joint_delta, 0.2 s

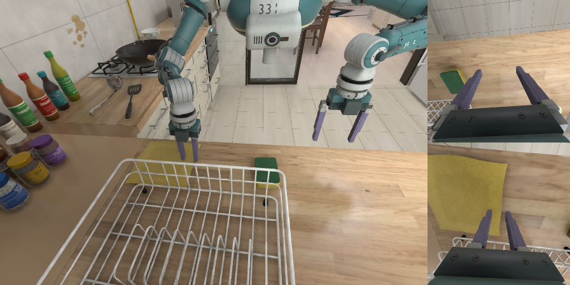R joints 34 32 -39 87 41 -99 31, 354 -231 44, 0 -7 -100, 1 100 -7, 30. L joints 68 50 -84 113 72 -85 63, 303 180 109, 0 0 -100, 0 100 0, 80. Torso joints 718. Camera 792 -32 507, -73 -19 -66, -17 98 -9

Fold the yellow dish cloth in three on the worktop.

R506505502514508487506500 L509503507508510489502500 T475
